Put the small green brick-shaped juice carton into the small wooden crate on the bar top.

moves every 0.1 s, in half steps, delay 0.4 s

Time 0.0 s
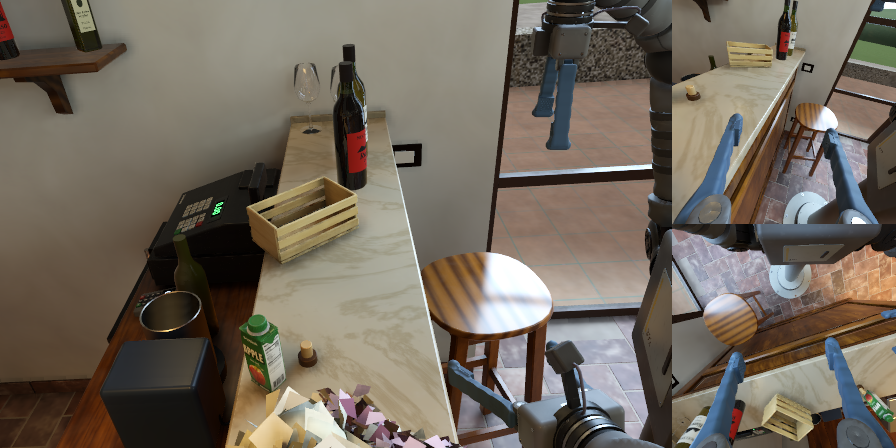C532 R580584447500600500483500402124e643565477 L544632370482534592598501519124e570684275

hold
R498500501500498500500
R494502501500494500500
R486506502503484501500
R476512504505472502500
R461518506508458503500
R449524507508442503500
R434530505511428504500
R421536504511414504500
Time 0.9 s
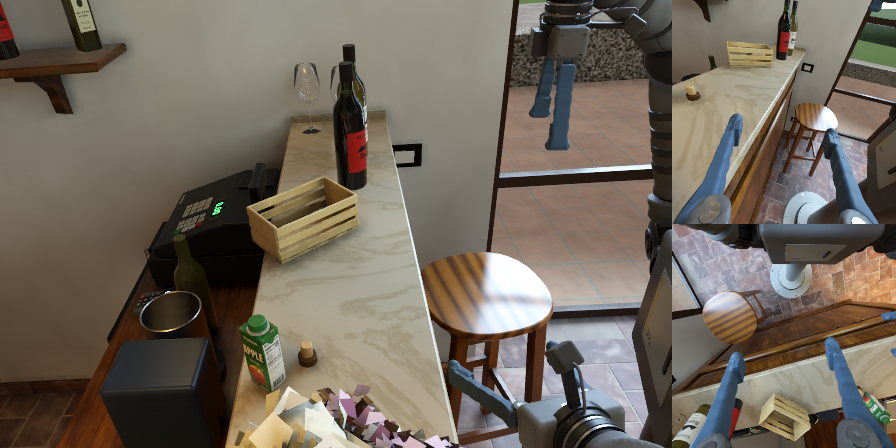C532 R578585447500600500487500401124e642565477 L544632370482534592598501519124e570684275

R409542500511402506500
R395546495512390508500
R384552489513380510500
R374556481514370511500
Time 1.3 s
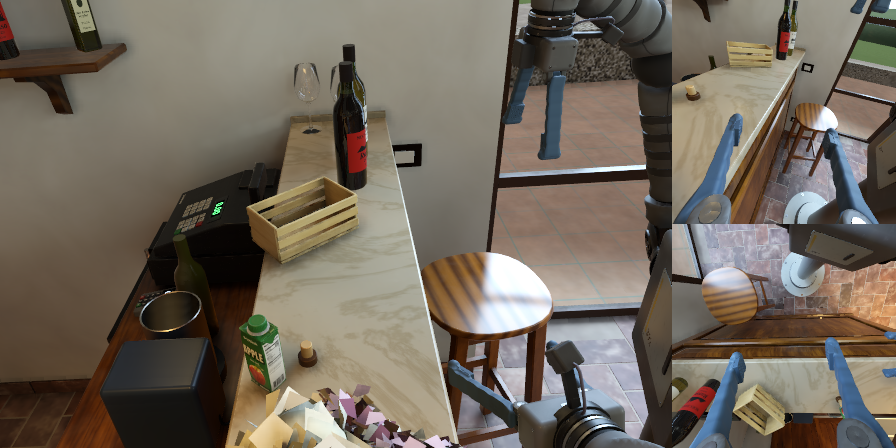C532 R571588448497600504518505402124e637566477 L544632370482534592598501519124e570684275

R366560469515362515500
R360562458514356518500
R357564447514352522500
R356564434514350527500
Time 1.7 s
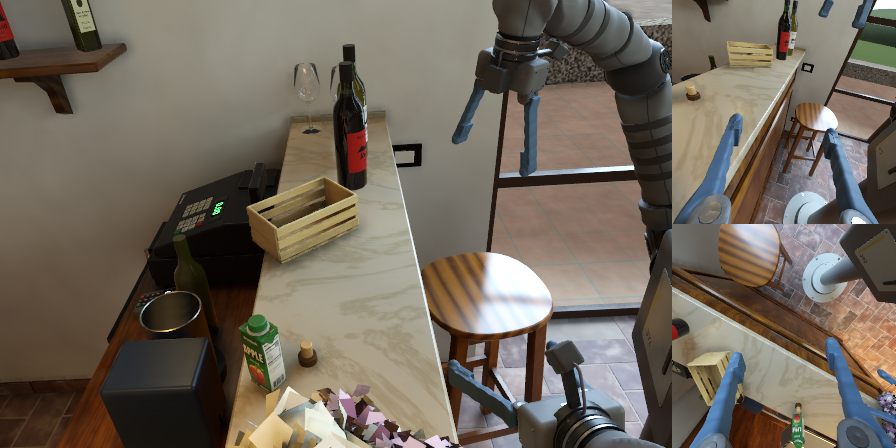C532 R555596447490599507569512428124e627570478 L544632370481534592598501519124e570684275

R355564423514350531500
R360560413512350538500
R365556406513354545500
R373548403512360552500
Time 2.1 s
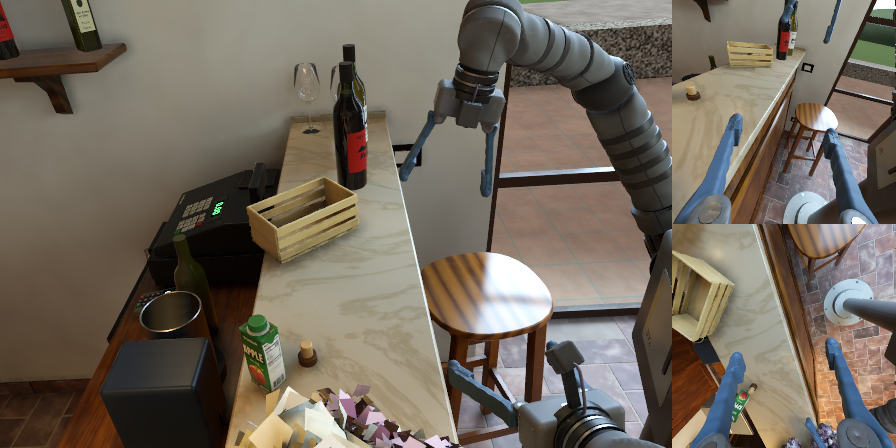C532 R534605441478597503597522496124e614577480 L544632370481534592598501519124e570684275

R380542400509368557500
R388532398509376561500
R397526403509386566500
R404516411507398571500
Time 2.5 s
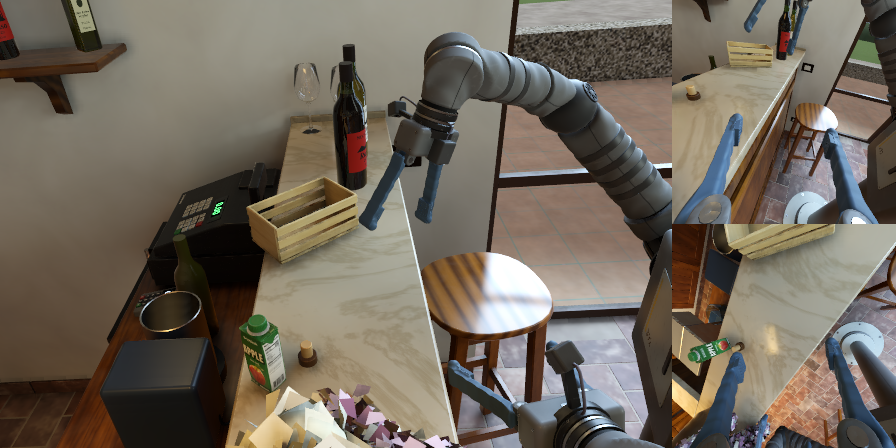C532 R512615429464592486565535567124e600587481 L544632370481534592598501519124e570684275

R415510419505410572500
R423502429505422572500
R432498438504434568500
R438494448505446566500
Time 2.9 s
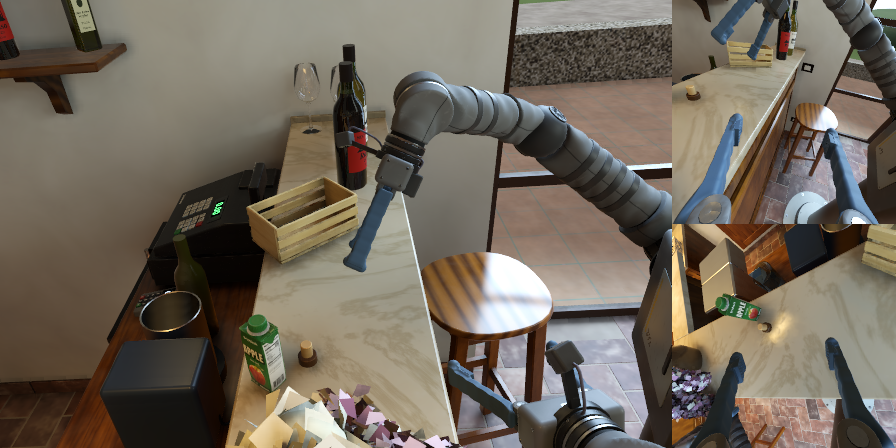C532 R495620413454581463498540591124e589599481 L544632370481534592598501519124e570684275

R446494460502456560500
R453492468502464554500
R462494477502472545500
R469494483502480539500
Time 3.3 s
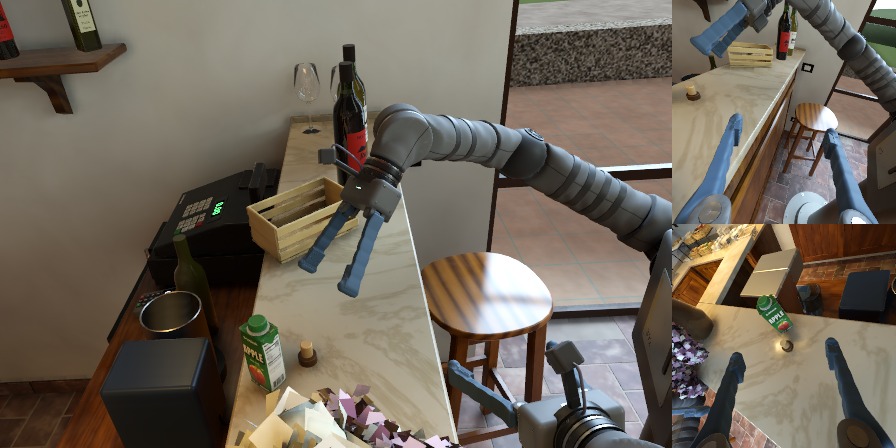C532 R483621402447564444448527581124e582610483 L544632370481534592598501519124e570684275

R477496488501486528500
R484496494500492520500
hold
hold
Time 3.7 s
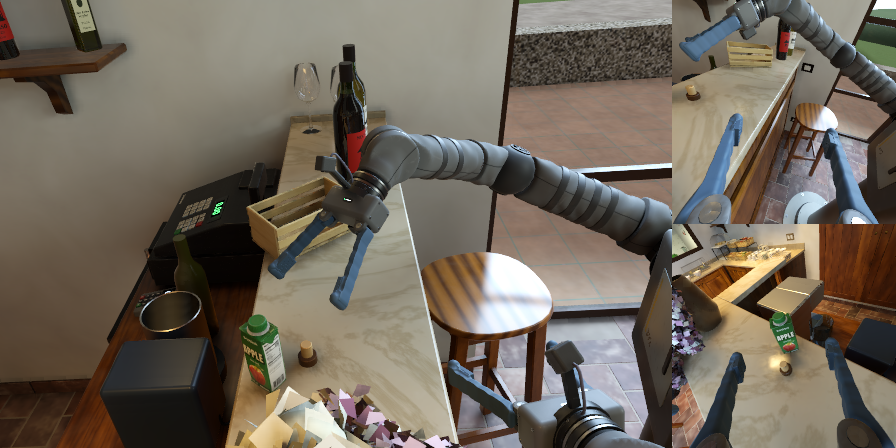C532 R476620397443550434428509569124e577619483 L544632370482534592598501519124e570684275

hold
hold
R494506492500498500500
R485512480500498500493
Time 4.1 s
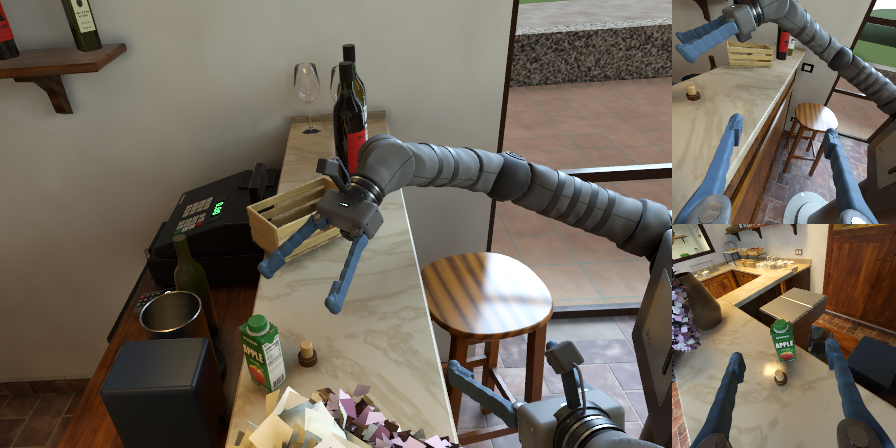C532 R474619396442544432424500565124e576623483 L544632370482534592598501519124e570684275

R469526459
R453536442499498503468
R446542432497498503500
R444540431497498503460
R449536437
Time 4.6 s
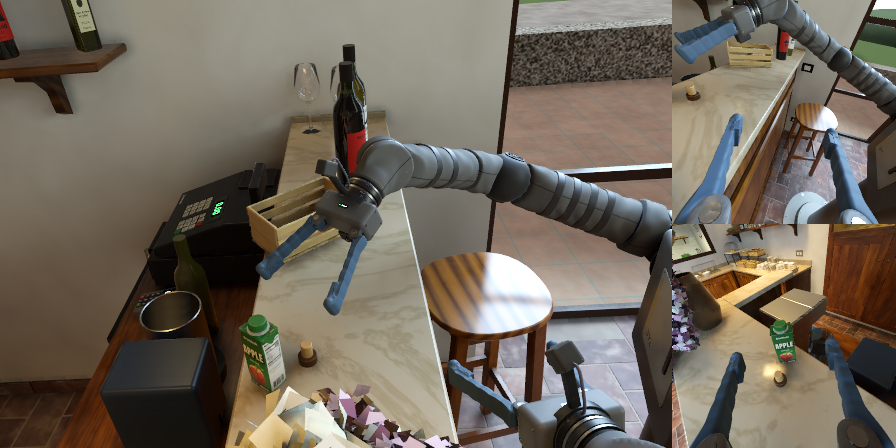C532 R473620395442544431424500565124e576624482 L544632370482534592598501519124e570684275

R457530447498498501497
R470522461
R481516476
hold
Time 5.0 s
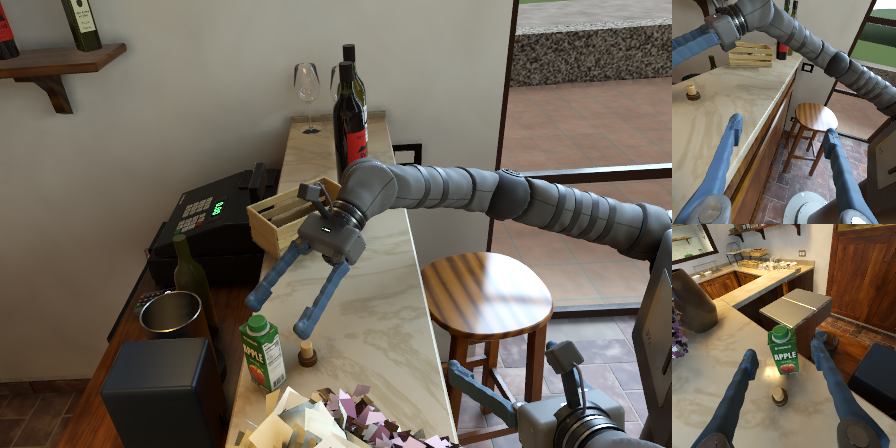C532 R466625386443543430423500563079e572627469 L544632370481534592598501519124e570684275

hold
hold
R498500501501502502464
hold
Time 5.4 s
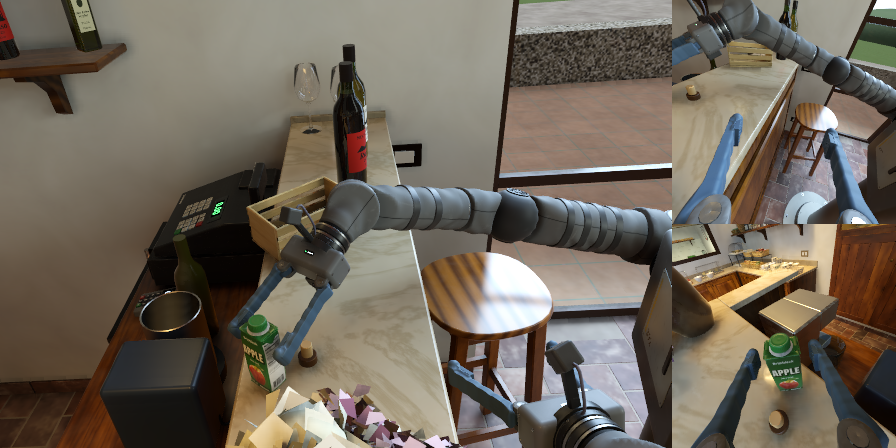C532 R460629379443542429422501562076e571629454 L544632370481534592598501519124e570684275

R500500500
R500500500500500500500
hold
hold
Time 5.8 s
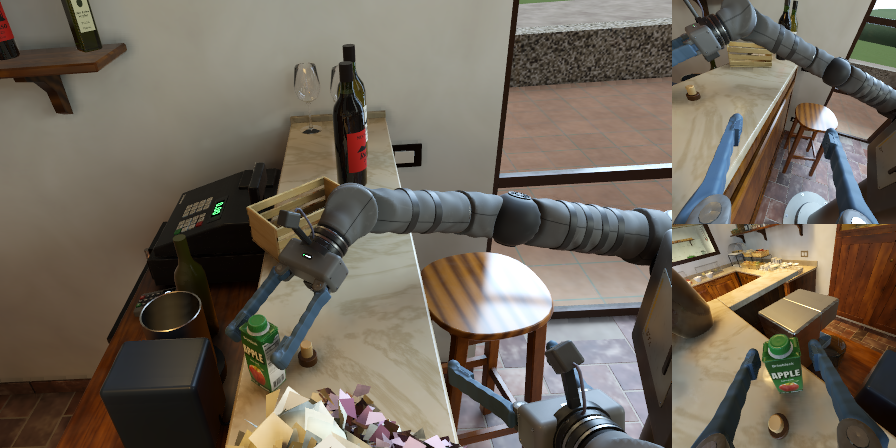C532 R459630379443542429422500563076e571629452 L544632370482534592598501519124e570684275

hold
hold
R501490502496500502500
R502476506493500505500
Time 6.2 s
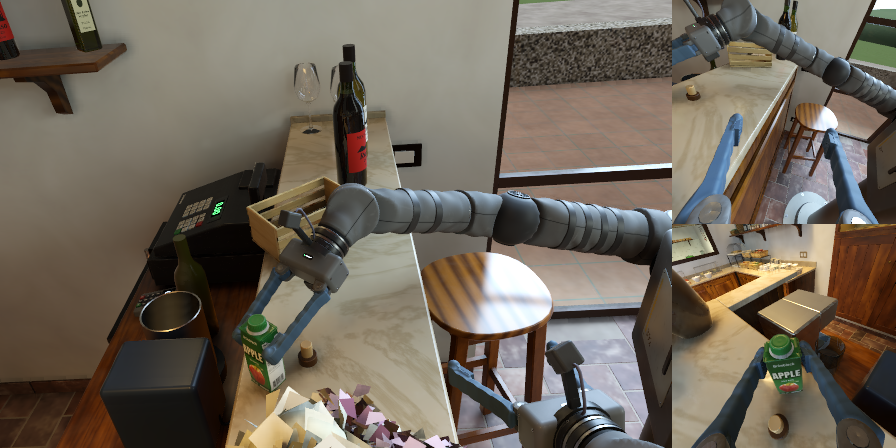C532 R459630379442542430422500563045e571629453 L544632370482534592598501519124e570684275

R506444515491502508500
R509414525489506509500
R508388543493516505500
R506380563498526501500
R503388588503536497500
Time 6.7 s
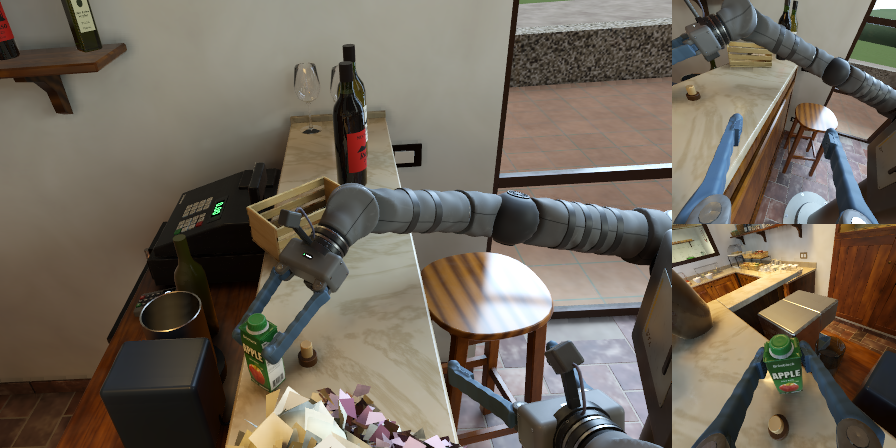C532 R459629379442540429422500563045e571629454 L544632370482534592598501519124e570684275

R501404608506542493500
R500424626506546493500
R503440636506550493500
R506456639504552494500
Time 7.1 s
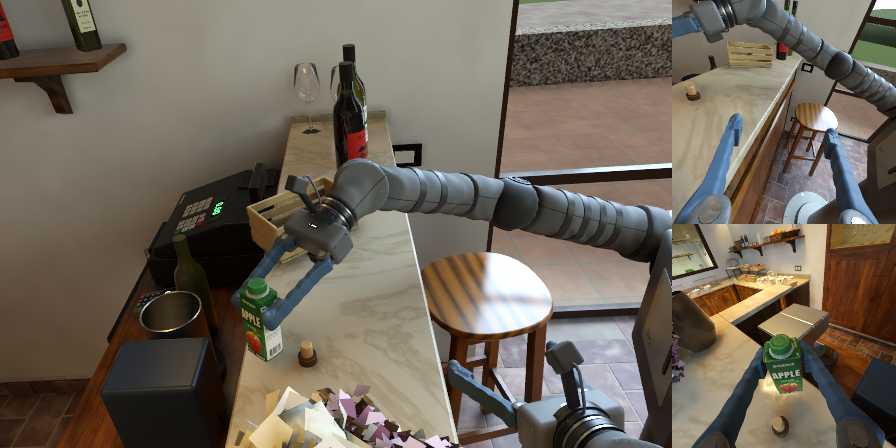C532 R460615384437536431427500568045e573623460 L544632370482534592598501519124e570684275

R508466643503552497500
R509476642501552497500
R509482642500552500500e541462565
R509488642500552500500
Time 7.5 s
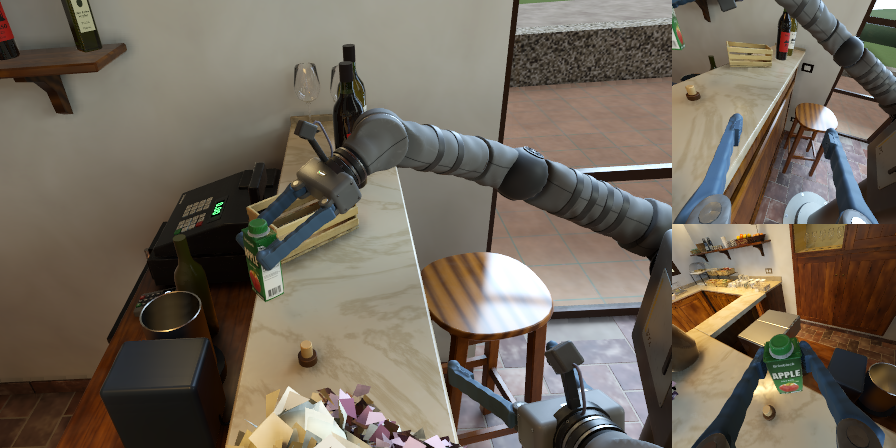C532 R460602402424540449444500583045e578612468 L544632370482534592598501519124e570684275

R509490642500552500500
R511494646500552500500
R512496648499552498500
R512500652500552500500
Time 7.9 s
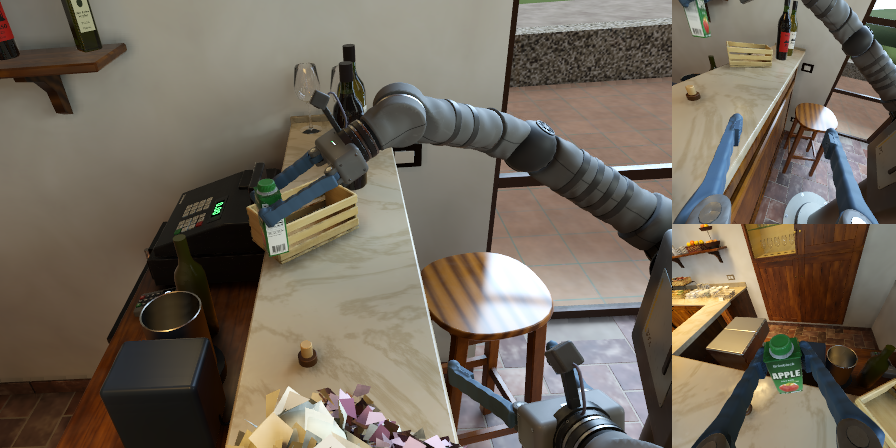C532 R462597423413541472469500595045e585604479 L544632370482534592598501519124e570684275

R512504654500550500500
R514508653500546500500
R514514647500542500500
R512518632500534500500
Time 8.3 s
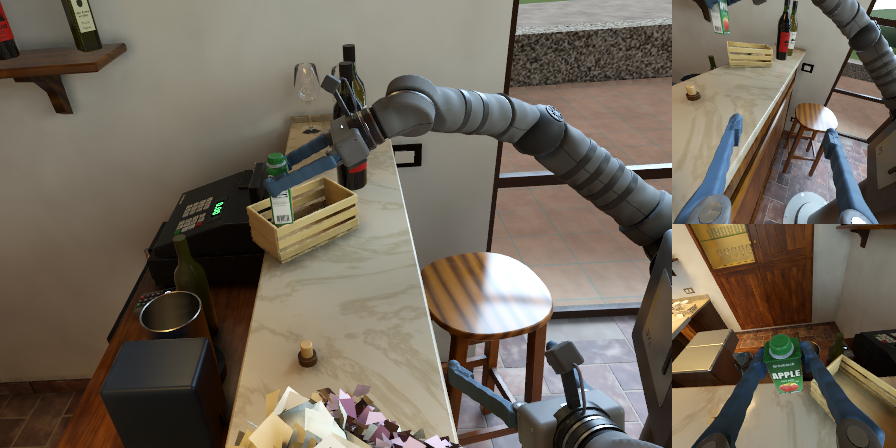C532 R463596445409541496496500600045e590599487 L544632370482534592598501519124e570684275

R510524607500526500500
R508526577
R504524550
hold
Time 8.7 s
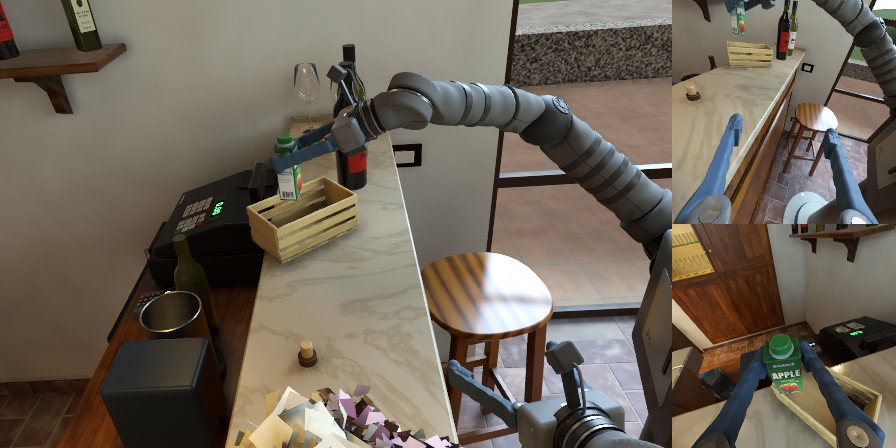C532 R465597469411541519521500598045e595597491 L544632370482534592598501519124e570684275

hold
R502502504
hold
hold
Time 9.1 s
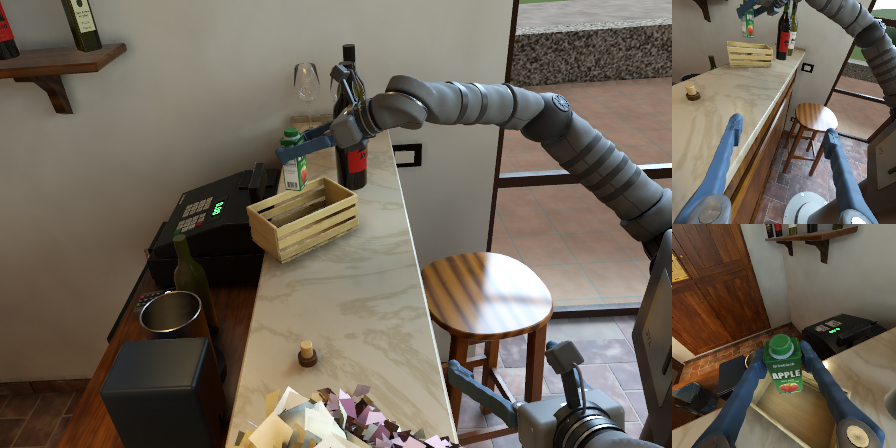C532 R466601482413541528531500595045e597598496 L544632370482534592598501519124e570684275

hold
R499512498
R499528498
R499558498
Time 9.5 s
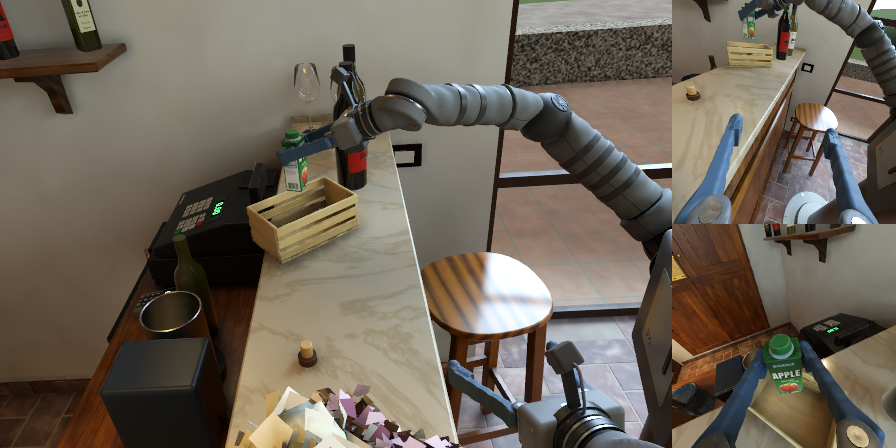C532 R467602485414541529532500595045e597598498 L544632370482534592598501519124e570684275

R499582498
R501596497
R501598497499500498500
R501584497e497520519
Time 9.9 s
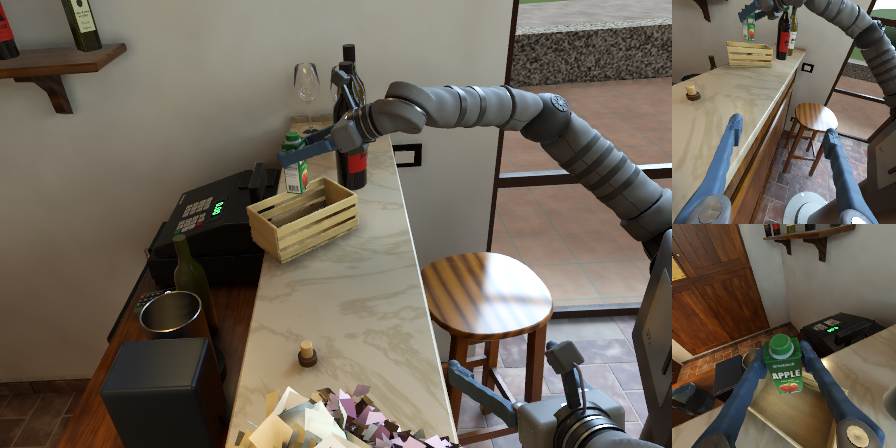C532 R466605484414541529532500595045e597599498 L544632370482534592598501519124e570684275

R501566497
R500550500
R500538500
R501526502
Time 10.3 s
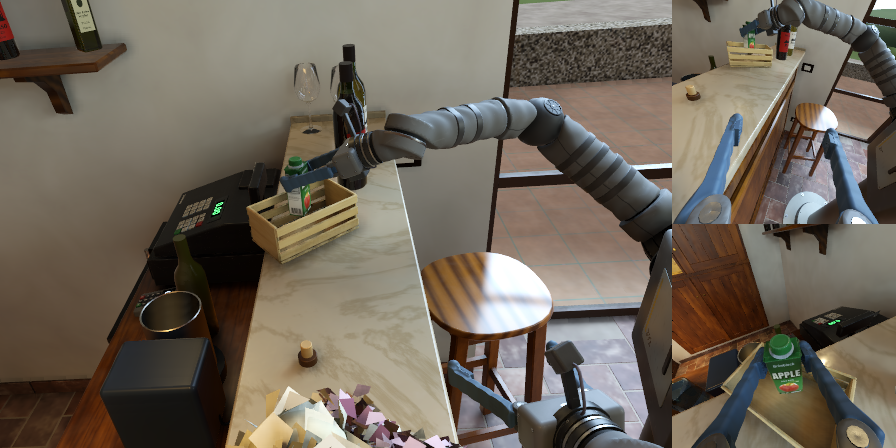C532 R466619484414541529532500595045e597602503 L544632370482534592598501519124e570684275

R502518499
hold
R500504500
hold
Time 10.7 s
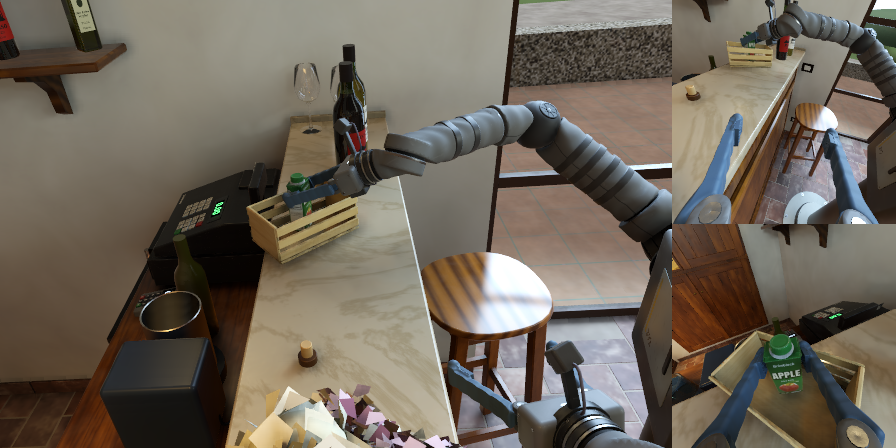C532 R466627484414542529532500595045e596605505 L544632370482534592598501519124e570684275

hold
R499500498500500500515
hold
hold
R500500500
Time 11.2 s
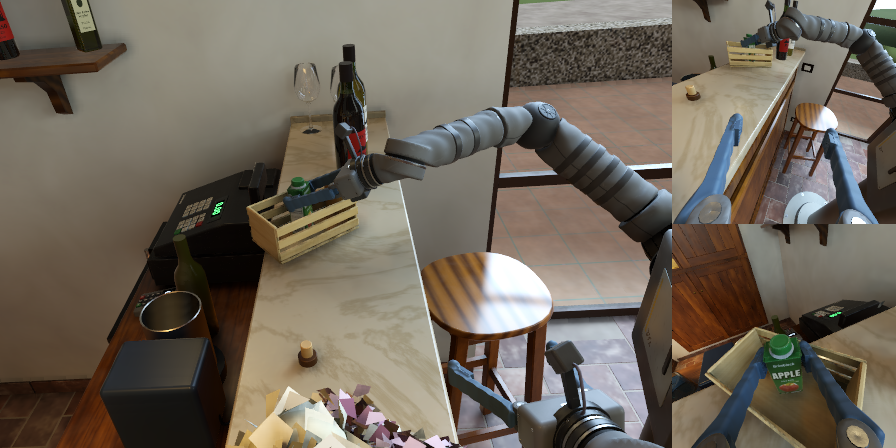C532 R467628484414542529532500595045e596606505 L544632370482534592598501519124e570684275

hold
hold
R504498498
R510494498
R523482492
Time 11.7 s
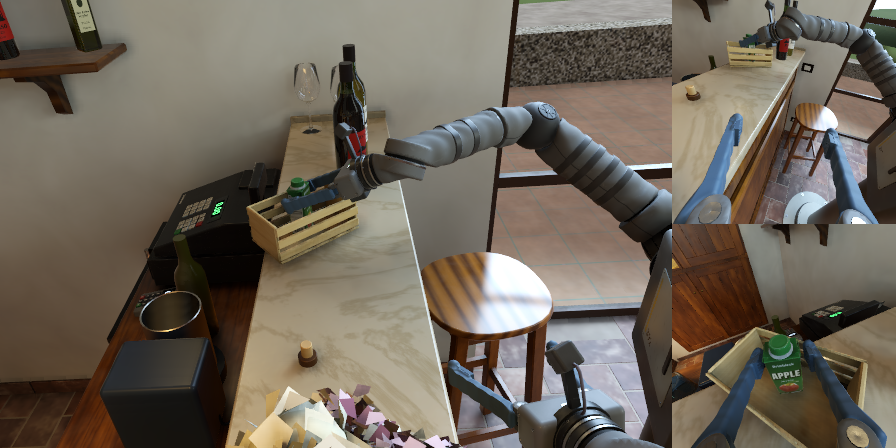C532 R466628484414542529532500595060e596606505 L544632370482534592598501519124e570684275

R542466486
R563448479500500500509
R580434474
R591426469500500500526
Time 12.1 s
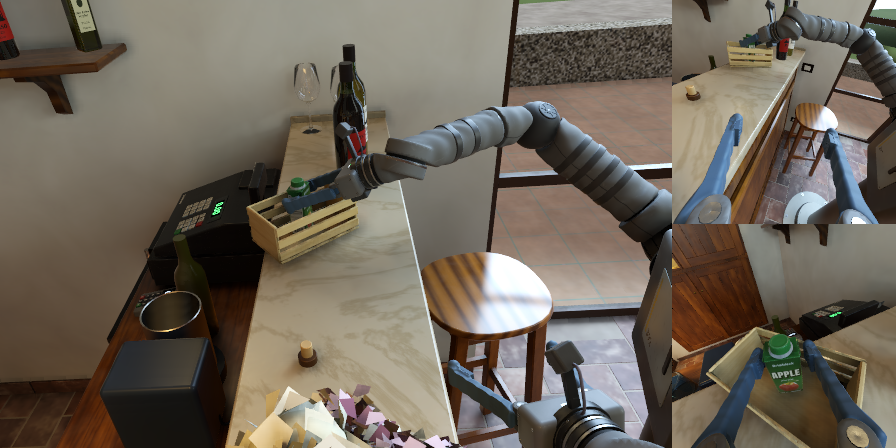C532 R467628484414542529532500595060e596605505 L544632370482534592598501519124e570684275

R597422467
R595424467500500500513
R589430470e563448499
R574442474499500498503
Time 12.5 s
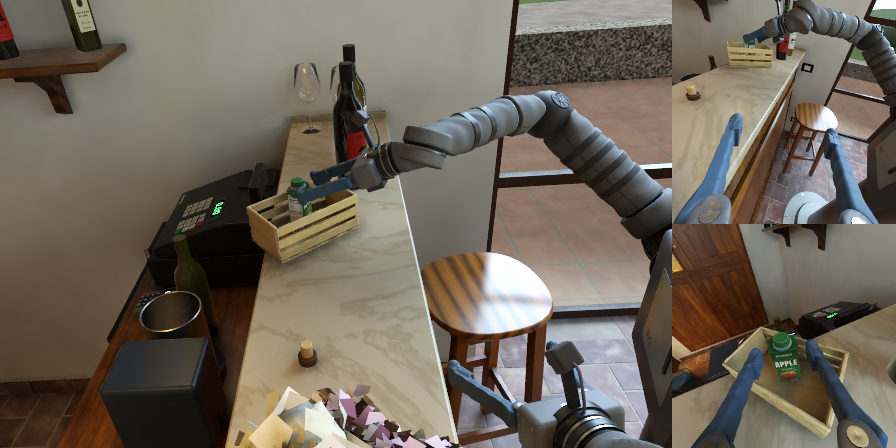C532 R475622481414541529532500595068e602601507 L544632370482534592598501519124e570684275

R556456482
R535472489
R517484495
hold
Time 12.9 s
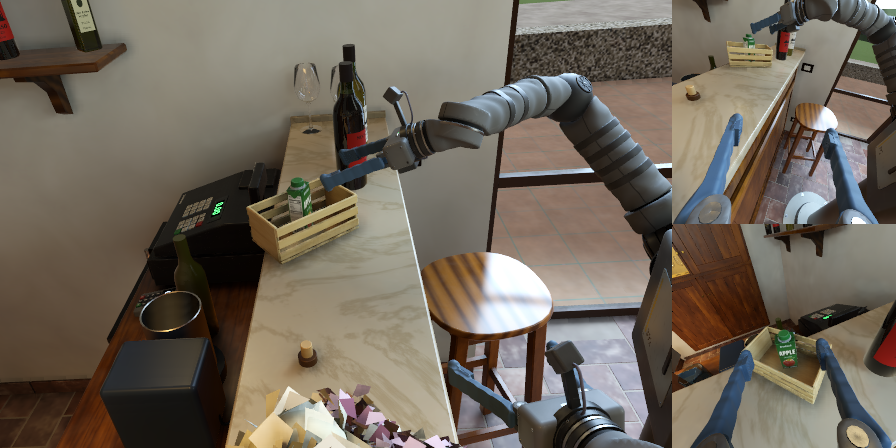C532 R489610476413541529532500595098e611593508 L544632370482534592598501519124e570684275

hold
hold
hold
hold
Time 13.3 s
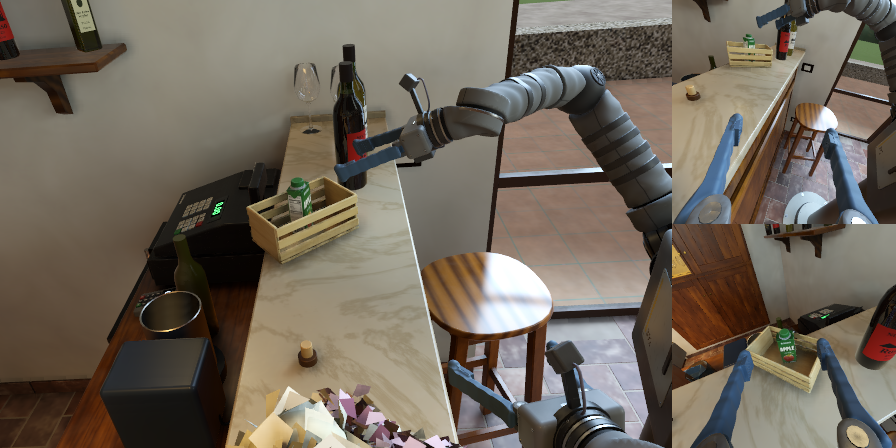C532 R496604474414542529532500595100e616589508 L544632370482534592598501519124e570684275

hold
hold
hold
hold
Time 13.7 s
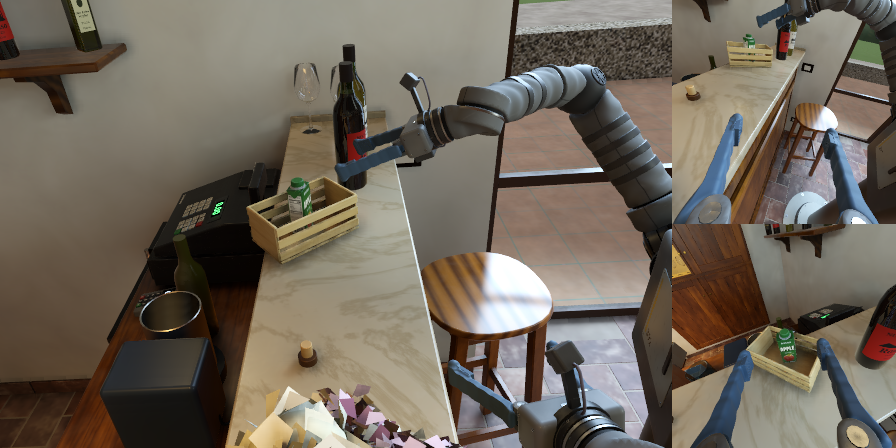C532 R497604474414542529532500595100e617588508 L544632370482534592598501519124e570684275

hold
hold
hold
hold
